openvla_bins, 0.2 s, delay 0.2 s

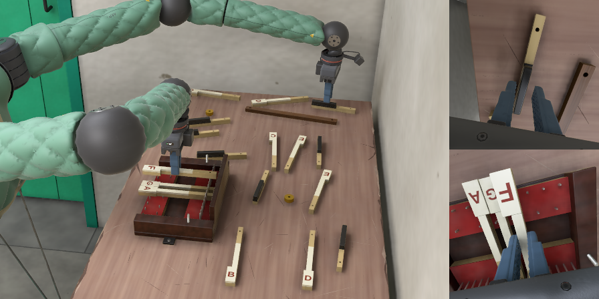R -125 47 1705, -1 85 53, 15 -52 84, 11. L 332 -171 2123, -1 85 53, -31 50 -81, 23. Base. Camera 1024, 1 -85 -53

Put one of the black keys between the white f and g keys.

128 132 131 128 128 128 16 128 130 129 128 128 128 53 128 128 128
